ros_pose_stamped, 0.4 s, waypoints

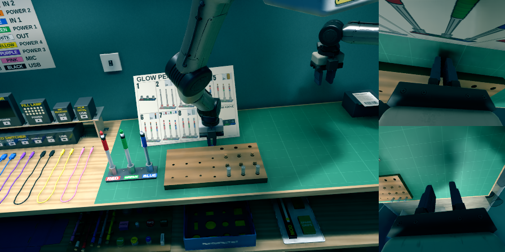R 210 -260 249, 0 0 -100, -39 -92 0, 32. L 379 133 21, 0 0 -100, -47 -88 0, 10. Base. Camera -465 608 770, 75 -34 -56, -47 -88 -9
right_pose: {position: {x: 0.2097, y: -0.2602, z: 0.2488}, orientation: {x: 0.980, y: -0.199, z: 0.000, w: 0.000}}
right_gripper: {position: 0.0324}
left_pose: {position: {x: 0.3793, y: 0.1328, z: 0.0210}, orientation: {x: -0.971, y: 0.240, z: -0.001, w: 0.001}}
left_gripper: {position: 0.0098}
base: {forward: 0.0000, left: 0.0000, turn_left: 0.000}

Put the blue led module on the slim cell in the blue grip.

right_pose: {position: {x: 0.2098, y: -0.2603, z: 0.2486}, orientation: {x: 0.980, y: -0.199, z: 0.000, w: 0.000}}
left_pose: {position: {x: 0.3796, y: 0.1465, z: 0.0642}, orientation: {x: -0.971, y: 0.240, z: -0.001, w: 0.001}}
left_gripper: {position: 0.0068}
base: {forward: -0.0001, left: -0.0001, turn_left: 0.000}
